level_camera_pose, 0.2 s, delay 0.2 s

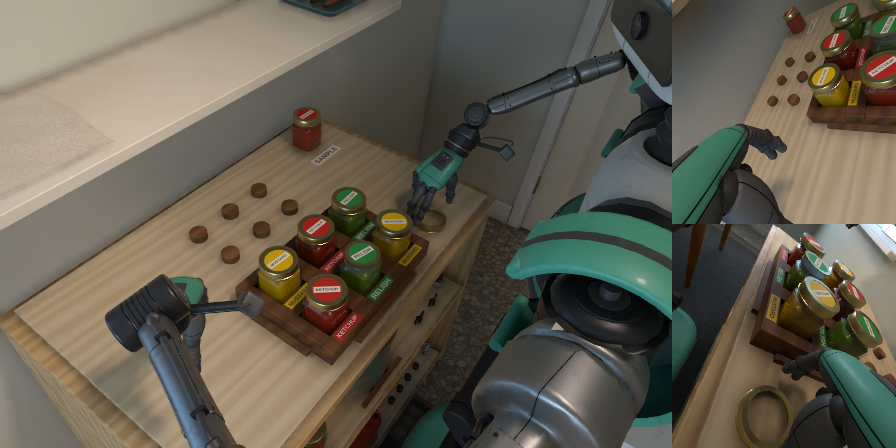R 247 760 857, 0 100 -1, -78 -1 -62, 96, tips 15 -10 123, 24 104 125, 6 104 126, -10 40 66, -21 39 59. L -173 623 419, -1 100 0, 15 0 -99, 90, tips 15 6 124, 23 -99 125, 6 -99 126, -10 -40 66, -22 -39 60. Base. Camera 812, 3 69 72, 100 -4 0
R562690464500600499422499438096t500500500i500500500m500500500r500500500l500500500 L457656355499600500515500401090t500500500i500500500m500500500r500500500l500500500 B500500500

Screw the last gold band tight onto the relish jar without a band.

R562696464500600499422499438068t500518501i500484501m500484500 L457656355499600500515500401091r500500499
